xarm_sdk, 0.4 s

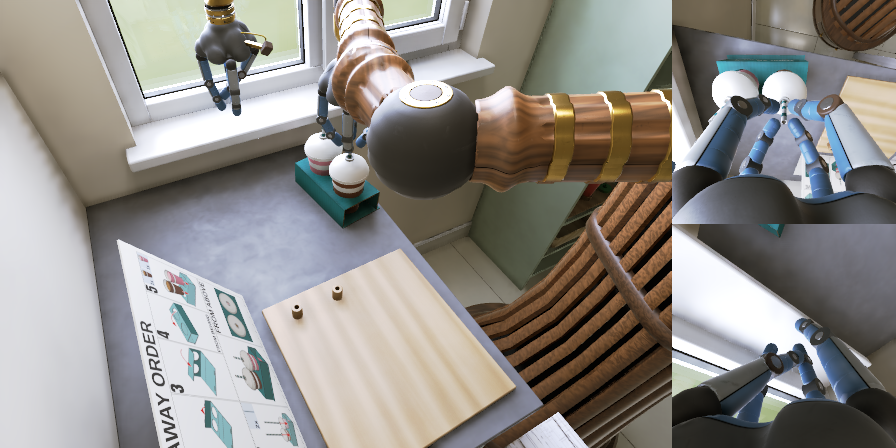R 820 -410 1062, 0 0 -100, 97 24 0, 0, tips 0 27 160, 32 5 189, -1 35 190, -32 3 189. L 557 -244 1056, 0 -1 -100, -98 19 0, 24, tips 0 22 179, 22 0 179, -1 -22 179, -22 0 179. Base. Camera 630 488 1585, -4 -67 -74, -100 5 1
right.set_servo_cartesian([819.7, -410.0, 1062.4, 179.9, 0.0, 104.0])
right.set_gripper_position(0)
right.move_thumb(0.0, 27.4, 160.5)
right.move_index(31.8, 5.1, 189.0)
right.move_middle(-1.0, 35.5, 189.9)
right.move_ring(-32.1, 3.3, 189.4)
left.set_servo_cartesian([557.2, -244.0, 1055.9, -179.9, -0.4, -100.9])
left.set_gripper_position(105)
left.move_thumb(0.0, 21.7, 179.1)
left.move_index(21.7, 0.0, 179.1)
left.move_middle(-0.6, -22.1, 179.2)
left.move_ring(-22.0, 0.4, 179.2)
base.move(0.0, 0.0, 0.0)

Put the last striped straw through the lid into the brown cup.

right.set_servo_cartesian([819.6, -409.9, 1062.4, 179.9, 0.0, 104.0])
right.move_thumb(0.0, 28.5, 159.5)
right.move_index(31.9, 5.1, 189.0)
right.move_middle(-1.0, 33.3, 189.0)
right.move_ring(-31.7, 3.5, 190.0)
left.set_servo_cartesian([556.3, -244.5, 1078.0, -179.9, -0.4, -100.9])
left.set_gripper_position(107)
left.move_thumb(0.0, 21.8, 179.1)
left.move_index(22.1, 0.0, 179.3)
left.move_middle(-0.6, -22.5, 179.5)
left.move_ring(-22.2, 0.4, 179.2)
